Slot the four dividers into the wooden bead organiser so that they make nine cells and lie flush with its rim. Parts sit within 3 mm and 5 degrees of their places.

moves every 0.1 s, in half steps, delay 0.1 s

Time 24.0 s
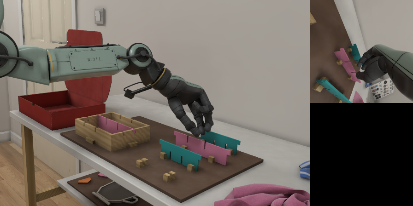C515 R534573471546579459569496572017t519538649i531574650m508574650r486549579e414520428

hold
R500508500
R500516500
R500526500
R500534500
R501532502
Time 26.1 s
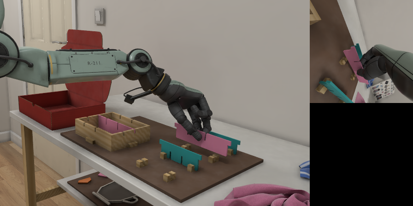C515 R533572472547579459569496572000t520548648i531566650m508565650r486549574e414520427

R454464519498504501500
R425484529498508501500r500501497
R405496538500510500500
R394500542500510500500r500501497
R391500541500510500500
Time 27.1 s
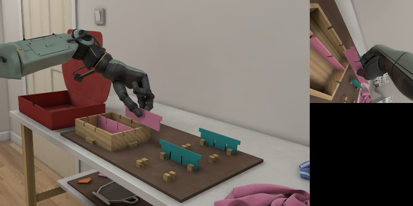C515 R486566490541578453579496562000t519548648i530566650m508565650r486551568e405520417

R401508539499508503500
R412512533499508503500
R435512525499508503500
R463508515
R486506507
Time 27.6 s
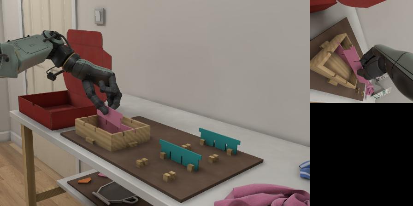C515 R463568499538578451583496556000t519548648i530566650m508565650r486551568e407520422

hold
R500500500
hold
hold
hold
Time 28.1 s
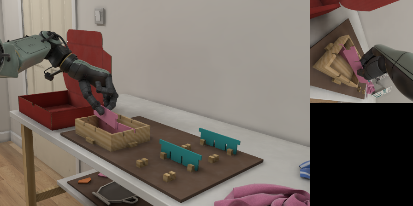C515 R462569499537579450583497556000t519548648i530566650m508565650r486551568e408520422

R500504500503500501500
R499510498504500501500
R497520499502498499500
R497528499500492500500
R497530499500486500500
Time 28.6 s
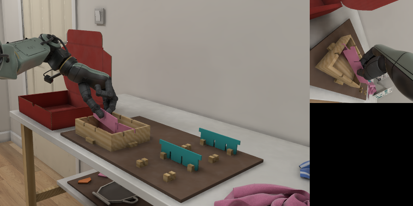C515 R462573499538579452581496558000t519548648i530566650m508565650r486551568e407520421

R499530496502480499500
R499524496502476499500
R499514496501478502500t501517494r500501499
R497506499501484502500
R499502498500490500500
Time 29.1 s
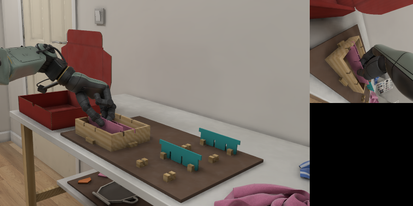C515 R462578499546580460570496572000t519548648i530565650m508565650r486552567e406520413

hold
hold
hold
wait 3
R499500503501502497500
R499504503
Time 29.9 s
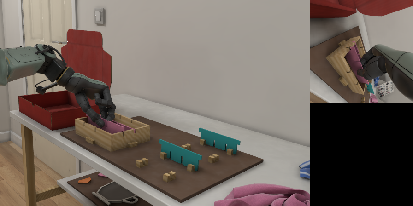C515 R462578499547579461569495573000t519547648i530565650m508565650r486552567e406519412

R500506500
R500508500
R500510500
R500510500
R500508500
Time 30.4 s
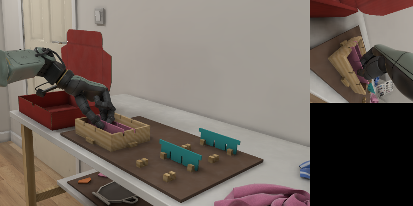C515 R462580499547579461569495572000t519547648i530565650m508565650r486552567e406520412

R500508500
R500510500
R500508500
hold
hold
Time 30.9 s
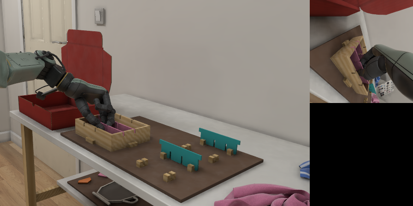C515 R462582499547579461569495572000t519547648i530565650m508565650r486552567e406520413

R502500499t501509497i499495498m500495498
Rt500499500i500499500m500499500
R500500500i500501500m500501500
hold
Rt500500499i500501500m500501500
R500498500t500499500i500501500m500501500
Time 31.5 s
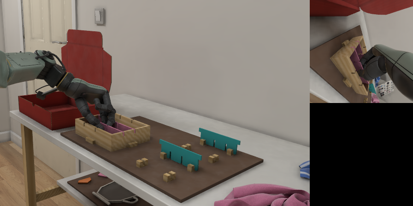C515 R462582499547579461569495572003t519545649i530567650m508567650r486552567e406520413

R500492500t500495500i500505500m500505500r500500501
R500484500t500494500i500505500m500505500r500498505
R500468500t501496500r500499506
R504456499r500499506
R514460491498502505500r500499506
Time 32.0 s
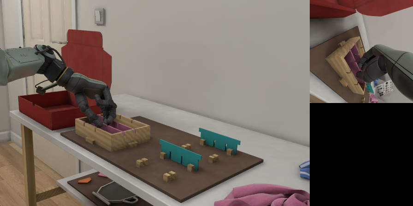C515 R462575499547579461569495572013t519540648i530572650m508572650r486550573e406519412

R527472480495502510500t500499500i500502500m500502500r500499506
R544484469493502515500t500498500r500499505
R560494460491502518500m500502500
R564498454494502519500r500499501
R564498452498502518500
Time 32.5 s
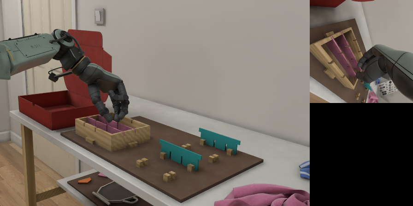C515 R474572489534583456570510571017t519538648i530574650m508574650r486549580e402519412

R564498454499500515500
R564498454501500515500
R564498452504500511500
R565498449505500509500
R567498449508500506500
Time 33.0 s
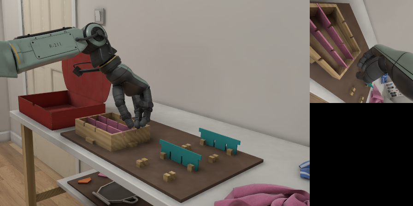C515 R492571476522588458568517571017t519538648i530574650m508574650r486548580e400520417

R570498446510500503500
R571498443511500500500
R576500439513500495500
R581502435514500491500
R579504436512502487500
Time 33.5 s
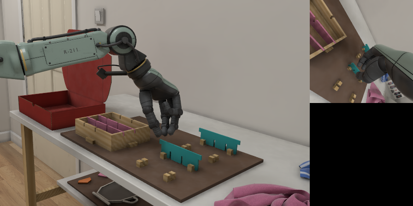C515 R512572460522593469568508573017t519538648i530574650m508574650r486548580e402520422

R574508440511504483500
R559508451509506482500
R534506471504504488500
R512504487500502494500
R503502497
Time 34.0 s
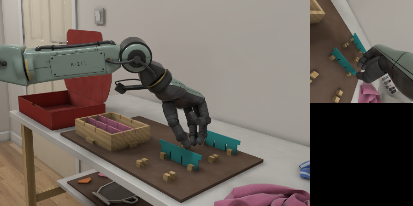C515 R526573449531591475570496571017t519538648i530574650m508574650r486548580e405520424

hold
hold
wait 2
R499506503
R499514503
R498522501
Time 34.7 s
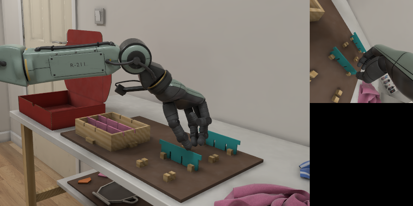C515 R526574449532591474570496571017t519538648i530574650m508574650r486548580e405520424

R500528500
R500530500
R501522502t500501500i500498500m500498500
R500514500t500505500i500495500m500495500
R500508500i500495500m500495500
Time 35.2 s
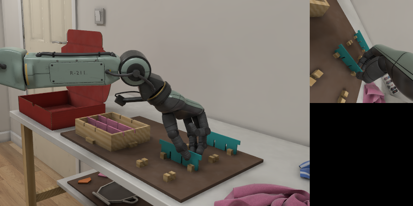C515 R526581449532591474570496571016t519538648i530573650m508573650r486548580e405520424

Rt500504500i500494500m500494500
Rt500504500i500494500m500494500
R500500500t500504500i500494500m500494500
Rt500504500i500495499m500495499
Rt500503499i500497499m500498499
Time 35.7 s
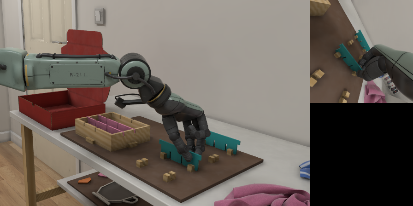C515 R526582449532591474570496571002t520544649i531565651m508564650r486548580e405520424

R500500500t501510496i499495497m500496497r500500497
R500494500t502517494i498492497m499493496r500500496
R500482500t502518493i498491496
R500460500t502518494m499492496r500500496
R498442501502498499500i497491496
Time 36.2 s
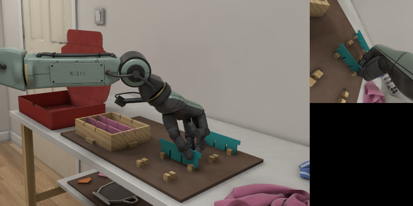C515 R526579449532591474570496571000t520546648i531564650m508564649r486548576e405520424

R492438507502494499500r500500497
R484446516500488500500r500501497
R467464537498474501500
R447484561498460501500r500501497
R432496577500450500500
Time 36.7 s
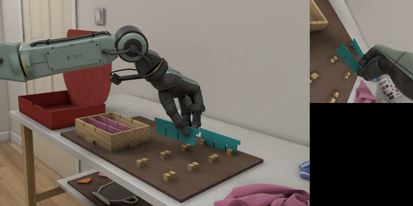C515 R520565455536591479559495581000t519546648i530564650m508564649r486549571e401520423

R424500584501444502500r500501497
R422500587501440502500
R422502587503438501500
R424502586503438501500r500502499
R425502588501440502500
